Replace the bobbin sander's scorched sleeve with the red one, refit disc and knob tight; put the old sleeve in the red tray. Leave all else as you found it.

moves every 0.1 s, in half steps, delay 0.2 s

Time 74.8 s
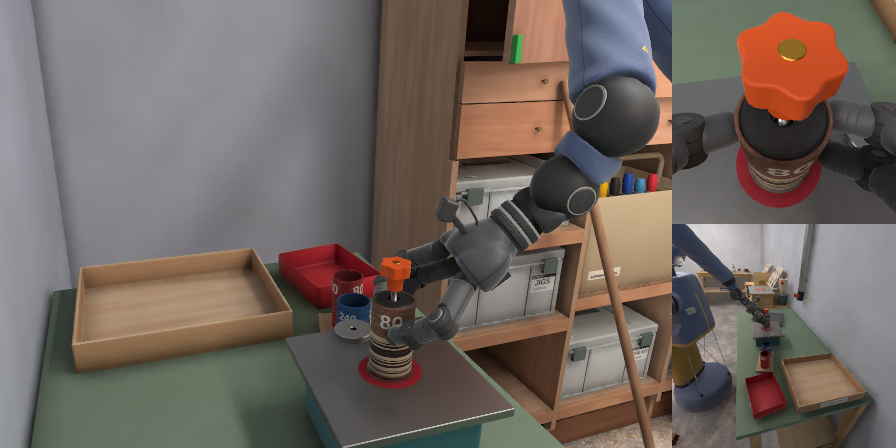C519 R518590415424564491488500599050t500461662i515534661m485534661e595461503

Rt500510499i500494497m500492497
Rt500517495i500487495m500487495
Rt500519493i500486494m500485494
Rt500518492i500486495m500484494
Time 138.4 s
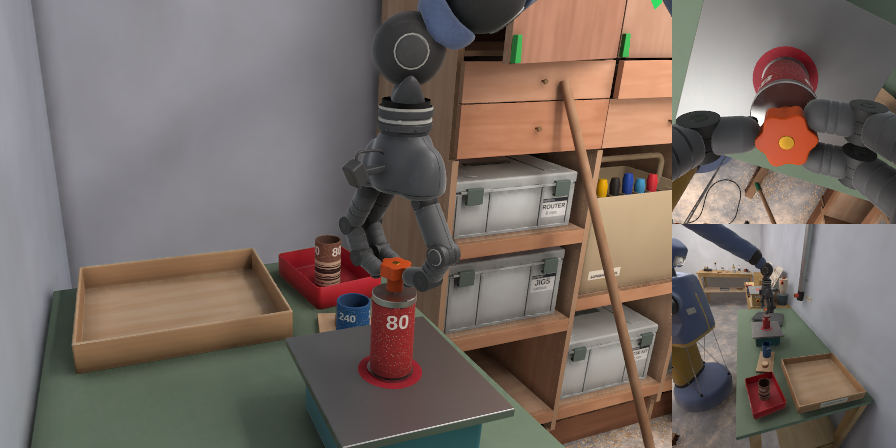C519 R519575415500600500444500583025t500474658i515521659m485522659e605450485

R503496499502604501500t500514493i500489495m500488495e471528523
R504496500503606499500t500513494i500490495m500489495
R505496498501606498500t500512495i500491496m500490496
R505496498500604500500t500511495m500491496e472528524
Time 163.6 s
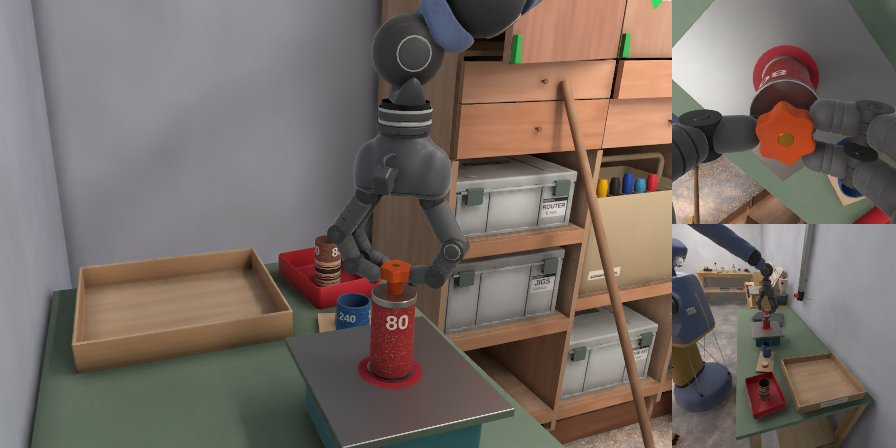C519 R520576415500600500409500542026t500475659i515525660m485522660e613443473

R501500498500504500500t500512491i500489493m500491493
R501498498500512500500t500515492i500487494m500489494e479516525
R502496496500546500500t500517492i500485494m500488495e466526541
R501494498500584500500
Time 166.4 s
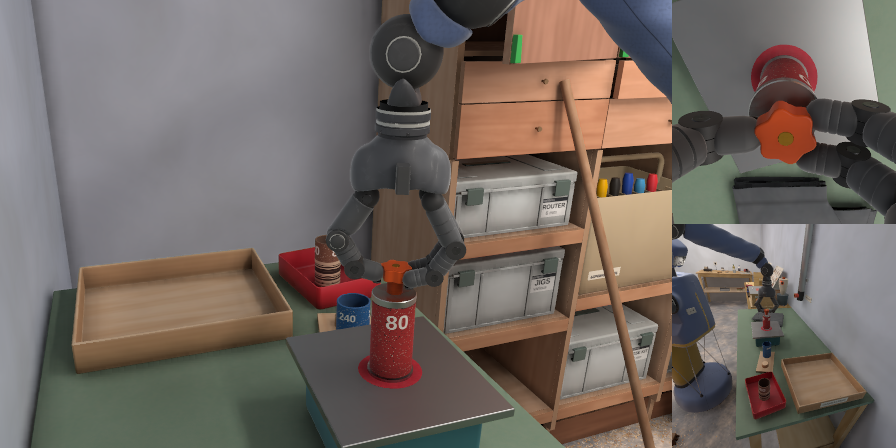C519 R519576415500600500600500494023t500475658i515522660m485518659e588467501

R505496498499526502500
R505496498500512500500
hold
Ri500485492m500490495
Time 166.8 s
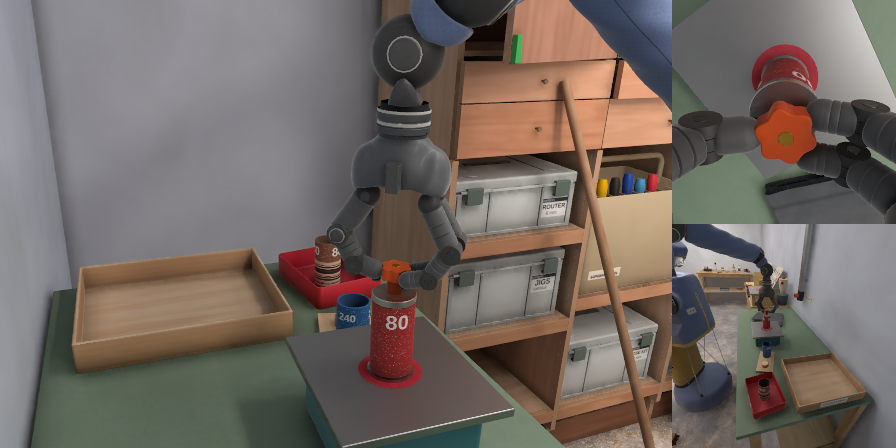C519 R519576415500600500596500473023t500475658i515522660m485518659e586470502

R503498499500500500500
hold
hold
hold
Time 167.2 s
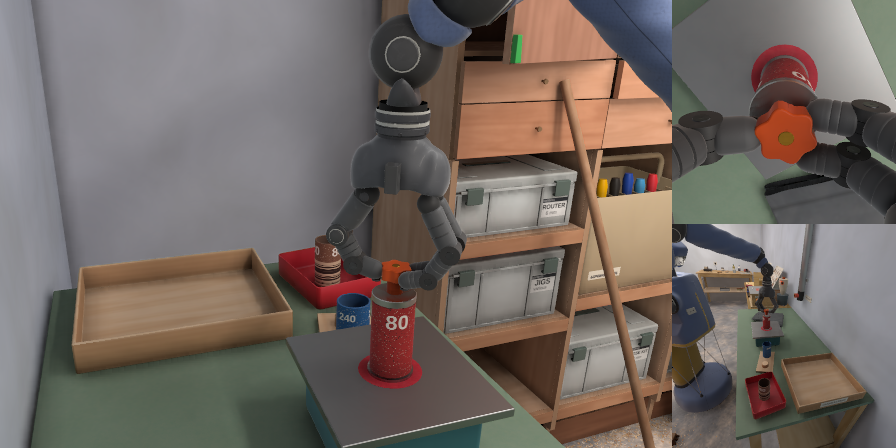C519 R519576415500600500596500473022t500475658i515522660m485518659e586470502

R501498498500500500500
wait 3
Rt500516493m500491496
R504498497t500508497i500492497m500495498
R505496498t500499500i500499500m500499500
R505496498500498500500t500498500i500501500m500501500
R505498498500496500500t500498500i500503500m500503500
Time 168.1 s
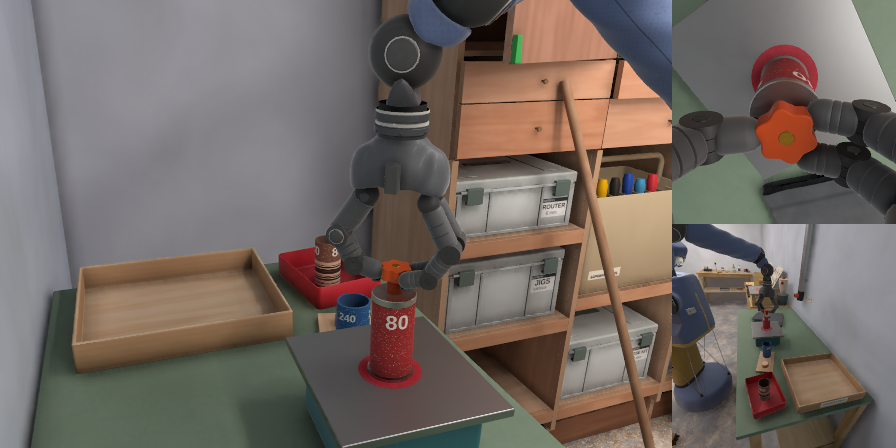C519 R519576415500600500597500474023t500475658i515523660m485518659e586470502

Rt500497500i500504500m500504500
R503494499501500503500t500493500i500509500m500513500
R504482497499500506500t500486506i500516510m500519509
R504468497497498510500t500482516i500518517m500521517
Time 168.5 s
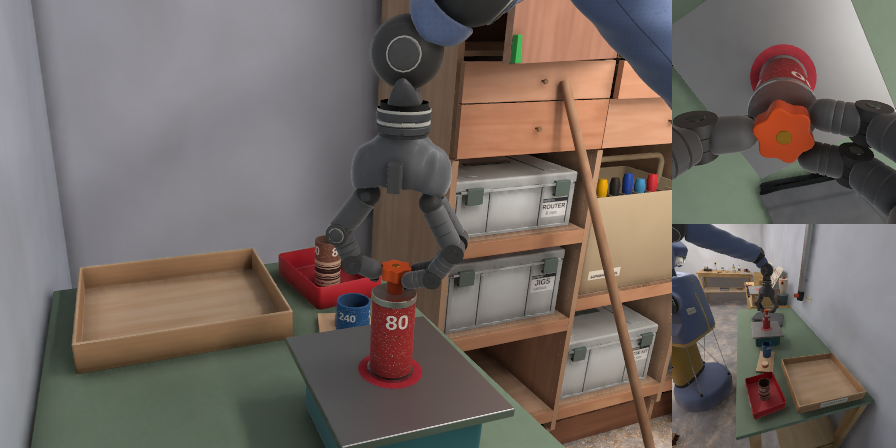C519 R519576415500600500597500476029t500472658i515525660m485521660e586469502

R507450499494498517500t500488515i500513514
R509436500490498524500m500508508
R513436502488498530500t500500503m500502502e552486566
R515446501488498532500t500499502
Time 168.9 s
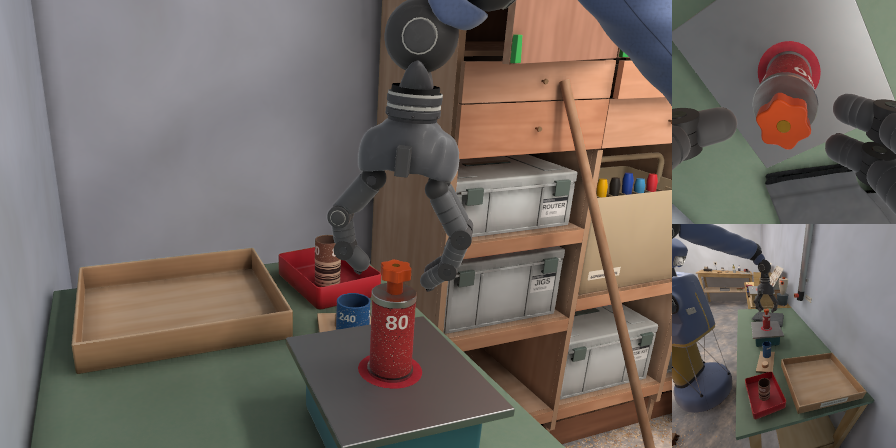C519 R519570415493600498597506477067t500454672i515545675m485544674e590467506

R517456502488498532500t500501499
R517460502486498533500t500500499
R518464504486498533500
R521464504486498533500
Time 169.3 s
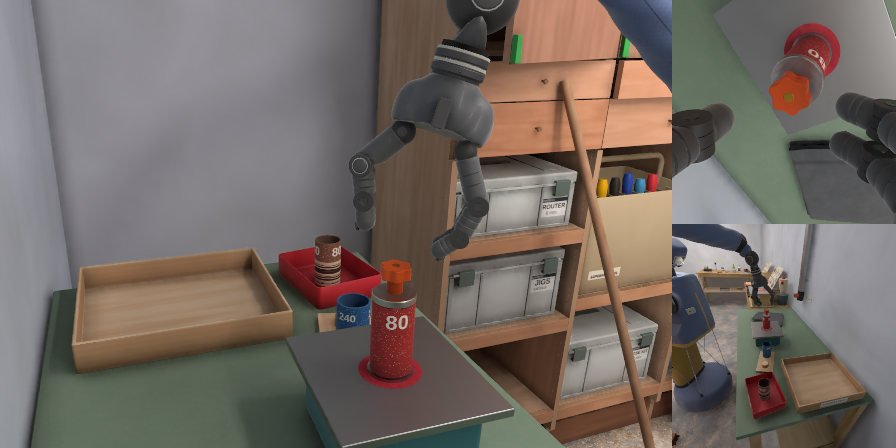C519 R521558415471595489594526477070t500453676i515545676m485546676e601464520

R520466501487498531500
R518470500488500528500e537512552
R513478502492500521500e529508537
R509484500496500513500
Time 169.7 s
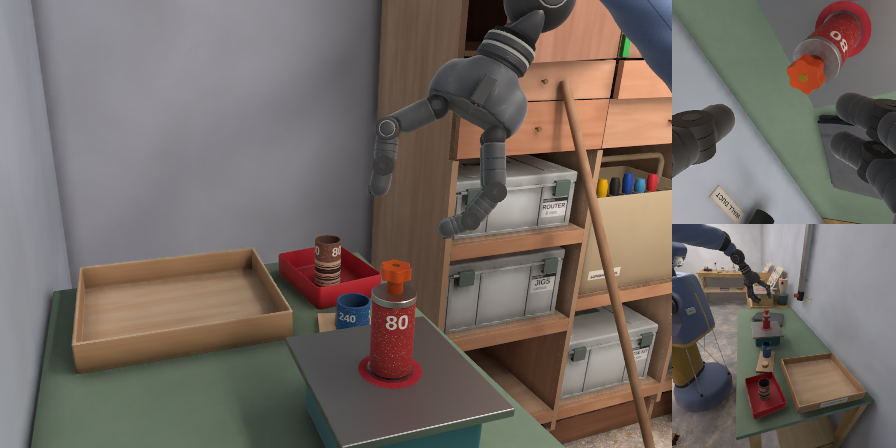C519 R524551416449584479585545474069t500454675i515545676m485546676e610467534

R504492497497498505500
hold
R501498498500500500500
hold
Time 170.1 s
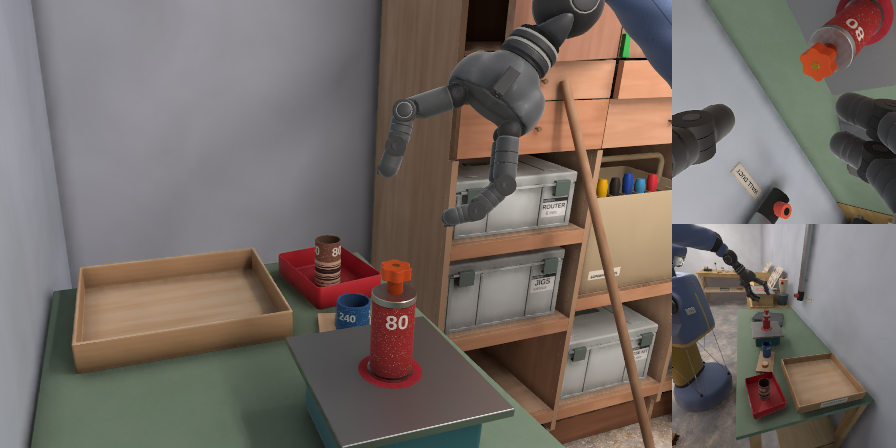C519 R526547417441577475580553472069t500454675i515545676m485546676e614467538

hold
hold
hold
hold
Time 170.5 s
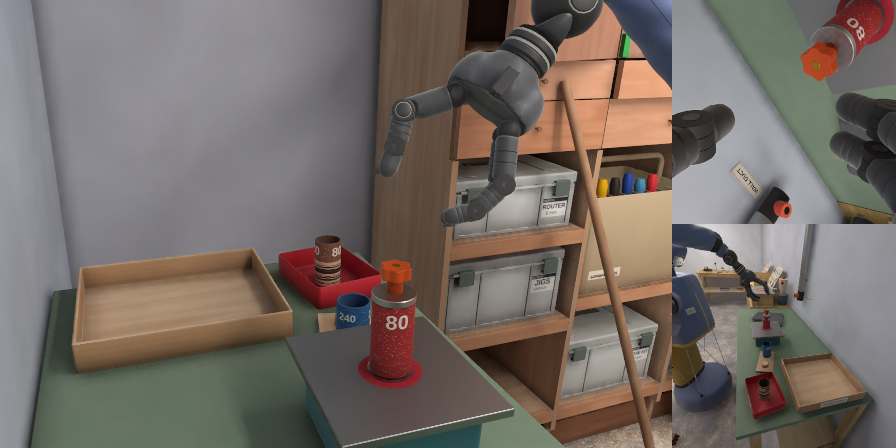C519 R526547417441577475580553472069t500454675i515545676m485546676e614467538

hold
hold
hold
hold
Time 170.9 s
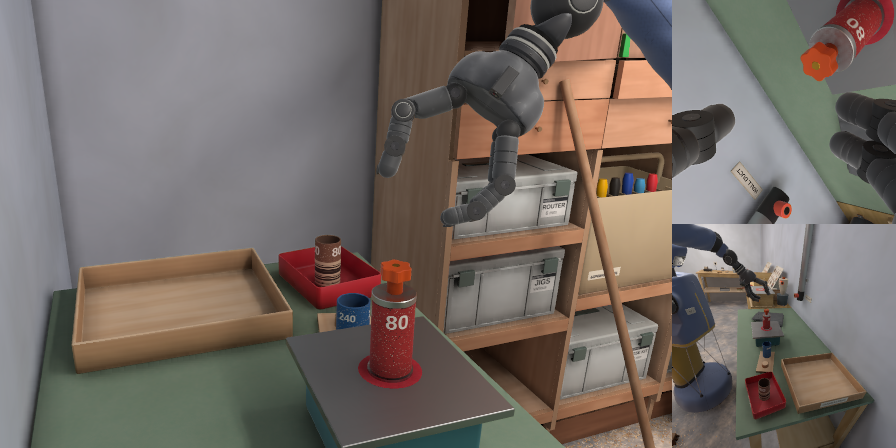C519 R526547417441577475580553472069t500454675i515545676m485546676e614467538

hold
hold
hold
hold
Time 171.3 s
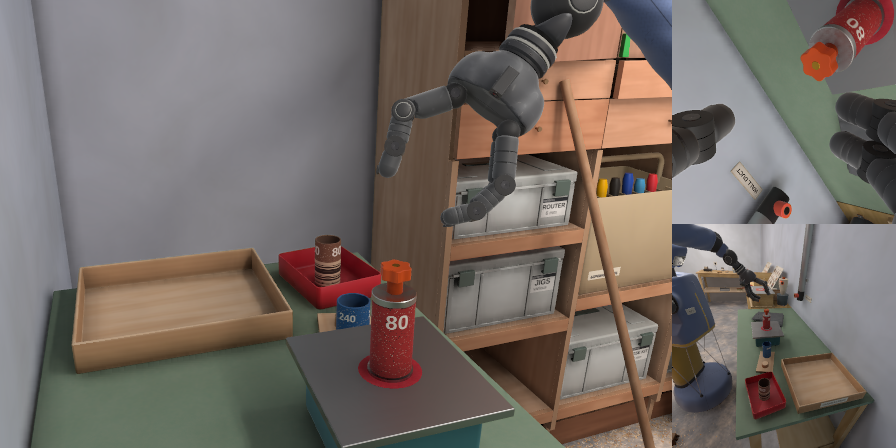C519 R526547417441577475580553472069t500454675i515545676m485546676e614467538

done
